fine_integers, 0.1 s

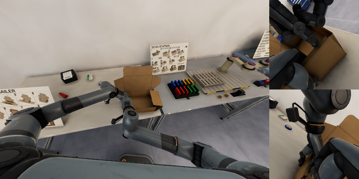R 456 96 100, 37 10 -93, 90 24 38, 0, tips 24 44 81, 24 47 124, 6 44 75, -13 40 67. L 527 121 30, 17 8 -98, -10 99 7, 3, tips 16 -42 123, 25 -63 123, 6 -61 121, -14 -62 119. Base. Head 4 50. Camera 126 5 665, 65 4 -76, 6 -100 0
45582,9559,10011,17537,22753,4494,0,2393,4382,8066,2351,4748,12394,560,4378,7481,-1312,4038,6678,52732,12070,2988,-1429,29609,1104,338,1610,-4236,12252,2501,-6308,12309,560,-6141,12060,-1392,-6169,11934,0,0,0,645,8675

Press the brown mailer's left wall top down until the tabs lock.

45627,9578,9552,17519,22747,4441,0,2456,4362,8034,2326,4641,12350,560,4377,7470,-1262,4053,6753,52676,12156,2467,-1455,29702,1156,0,2050,-6531,11161,2602,-5413,12005,560,-5055,11667,-1491,-5999,11906,-4,-1,-2,636,8676
